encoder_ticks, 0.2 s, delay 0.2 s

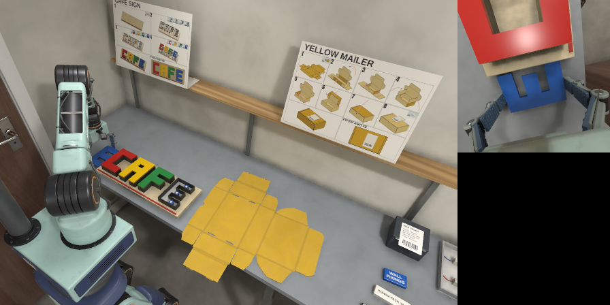R joints -45 61 8 79 -11 41 -35, 407 442 789, 0 0 -100, -100 -3 0, 131. Torso joints 394. Base. Camera -205 -566 1760, 66 35 -66, 51 -86 5
1541,2743,2138,2949,1928,2512,1649,131,394,0,0,2048

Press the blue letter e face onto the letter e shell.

1542,2721,2141,2954,1929,2528,1649,120,394,0,0,2048
